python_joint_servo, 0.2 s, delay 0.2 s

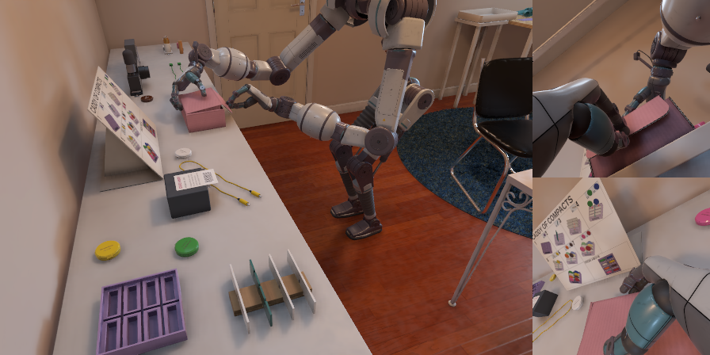R joints 68 15 -21 81 63 -67 50, 880 0 915, -15 89 -43, 95 1 -31, 89, tips 21 4 153, 29 112 154, 6 115 154. L joints 39 19 -47 109 -86 -51 91, 716 -3 868, 96 3 -29, -29 0 -96, 0, tips 21 -50 153, 30 -64 155, 6 -58 151. Torso joints 417. Base. Camera 981 1407 1448, -23 -79 -56, -95 30 -2
right.servo_j([1.193, 0.270, -0.360, 1.416, 1.093, -1.173, 0.880])
right.gripper.move(0.089)
right.move_thumb(0.021, 0.004, 0.153)
right.move_index(0.029, 0.112, 0.154)
right.move_middle(0.006, 0.115, 0.154)
left.servo_j([0.683, 0.339, -0.821, 1.907, -1.495, -0.888, 1.592])
left.gripper.move(0.000)
left.move_thumb(0.021, -0.050, 0.153)
left.move_index(0.030, -0.064, 0.155)
left.move_middle(0.006, -0.058, 0.151)
torso.move(0.417)
base.move(0.000, 0.000, 0.000)

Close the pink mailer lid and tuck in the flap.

right.servo_j([1.241, 0.259, -0.359, 1.357, 1.123, -1.270, 0.984])
right.gripper.move(0.082)
right.move_thumb(0.022, 0.004, 0.153)
right.move_index(0.030, 0.112, 0.154)
right.move_middle(0.005, 0.103, 0.154)
left.servo_j([0.706, 0.336, -0.821, 1.885, -1.545, -0.889, 1.640])
left.move_thumb(0.022, -0.059, 0.150)
left.move_index(0.030, -0.058, 0.153)
left.move_middle(0.006, -0.061, 0.153)
